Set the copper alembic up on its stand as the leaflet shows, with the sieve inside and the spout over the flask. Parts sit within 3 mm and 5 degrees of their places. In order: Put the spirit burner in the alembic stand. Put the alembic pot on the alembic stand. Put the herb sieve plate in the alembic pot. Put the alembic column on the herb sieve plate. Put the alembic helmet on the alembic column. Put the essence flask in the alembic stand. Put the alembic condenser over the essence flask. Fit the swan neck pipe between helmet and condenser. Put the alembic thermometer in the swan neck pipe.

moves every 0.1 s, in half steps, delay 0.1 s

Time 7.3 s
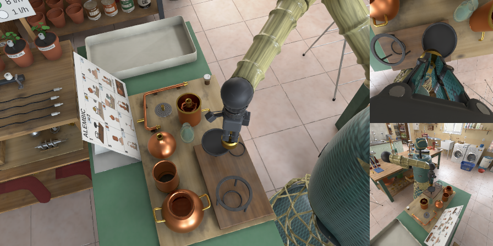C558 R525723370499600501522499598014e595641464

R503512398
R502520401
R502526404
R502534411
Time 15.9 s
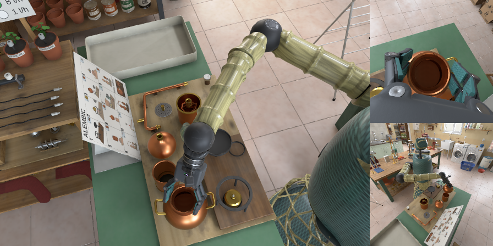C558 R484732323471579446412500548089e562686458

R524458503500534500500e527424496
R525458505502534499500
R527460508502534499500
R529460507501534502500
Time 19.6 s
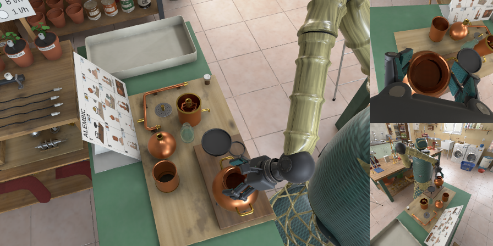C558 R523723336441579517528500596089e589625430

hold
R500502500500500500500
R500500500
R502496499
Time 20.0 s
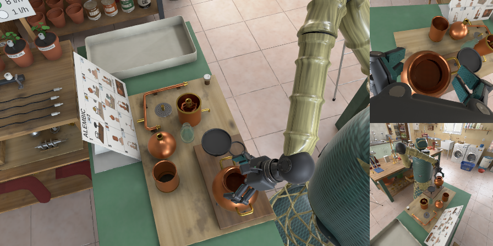C558 R523723336441579518529500596112e589625429

R509480496
R518462495
R518452505
R510452518e525494529
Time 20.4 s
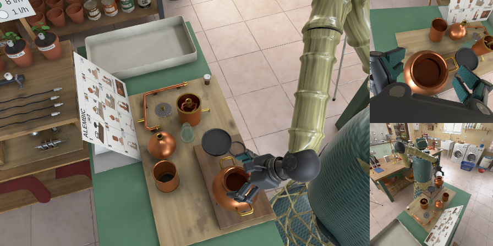C558 R526716336441579518529500596112e593622431

R491462543
R472470565500500500491
R461482580
R454492588501500497480
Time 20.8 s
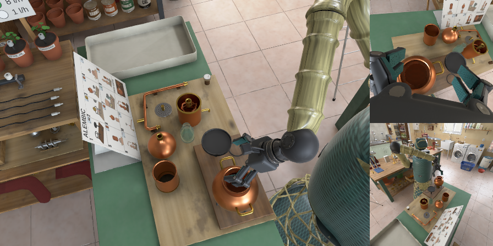C558 R521709349441579517529501596103e599624444

R449502591499498496500
R448510590499498496484
R449516588501500497500
R448520587499500496482e505544560
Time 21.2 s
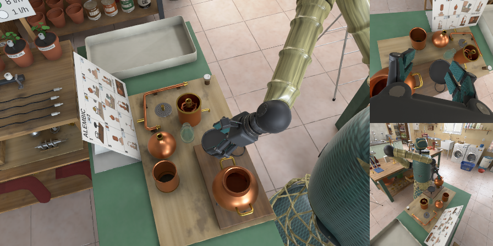C558 R511711366443581516528500596077e601630456

R447524585e502548559
R447528585499498496486
R447530582499498496500
R449534581499500496493
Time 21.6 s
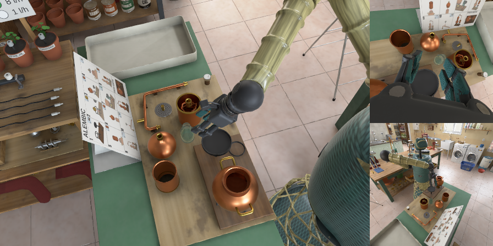C558 R498717387447583515526500596052e601643471

R449538581499500496500
R448540580
R448542577499498498500
R450546576499498496500
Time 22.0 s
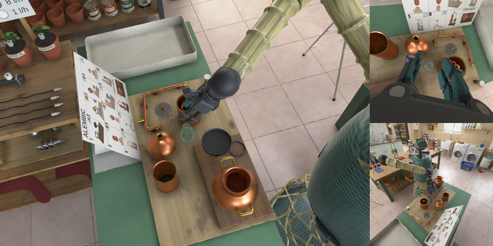C558 R486726405449585514526500597046e600652479

R450550576499498496500
R451550573499498496500e487554526
R450552571499500496500
R451556570498500497500
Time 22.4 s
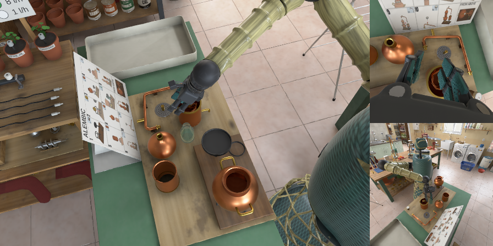C558 R476736420452587513524499597046e598661483

R451560566499498498500
R454562563501498497500
R457560554
R463554542500500500500
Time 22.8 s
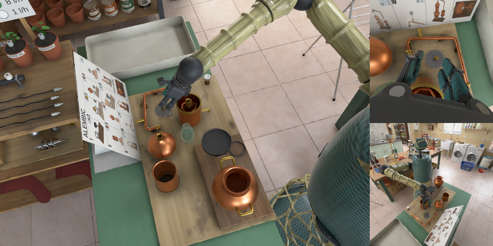C558 R464751436455589511523500597046e593675486

R473544528
R481532515
R492516506
R498506501
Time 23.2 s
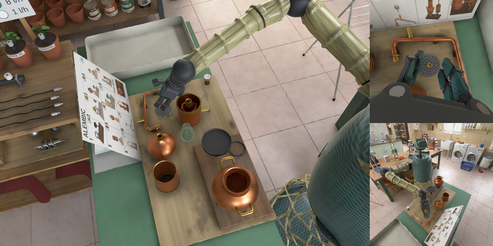C558 R460759440455589511523500597046e590680487

hold
hold
R493516500
R488534501
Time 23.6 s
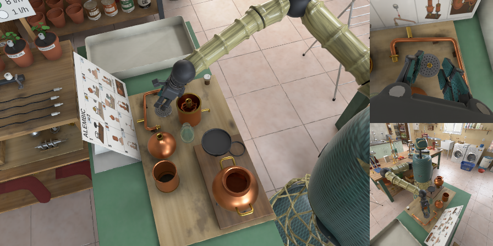C558 R459760440455588511523500597046e589681487

R487540502
R488532504
R491524501
R491530501500500500460
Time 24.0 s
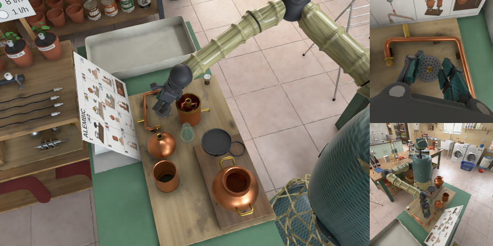C558 R457765441456589511523499597046e587684486

R491530501499500503460
R493526500500500507460
hold
R494522502
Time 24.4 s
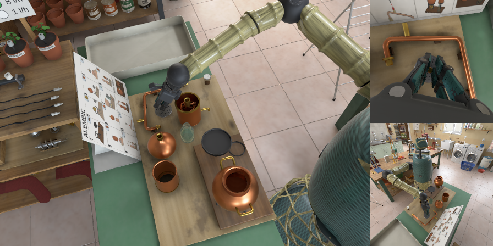C558 R457766441459591509523500597013e586685485

R494508502
R493490497
R494466485
R500446468502498503500
R504432446503496501500
